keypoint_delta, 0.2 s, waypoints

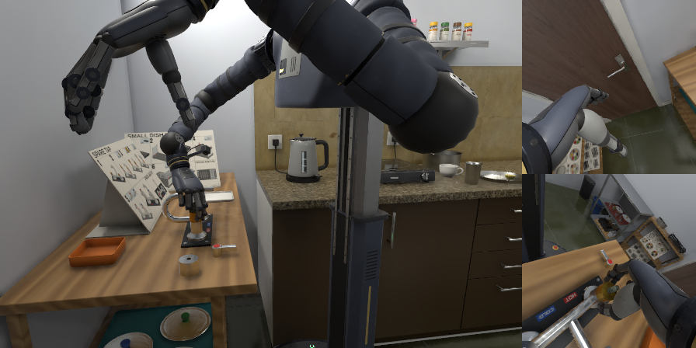R -196 310 863, 0 100 1, 59 1 -81, 41, tips 15 19 124, 24 75 126, 6 75 125, -10 41 65, -22 40 59. L -146 16 376, 0 100 0, 94 0 35, 96, tips 15 12 123, 21 -106 124, 4 -106 125, -13 -107 122, -28 -104 102. Base. Camera 392, 0 22 98, 100 1 0

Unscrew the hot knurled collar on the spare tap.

R501500500521501509478500489t500500500i500501500m500500500r500500499l500500499 L500500500 B500500500
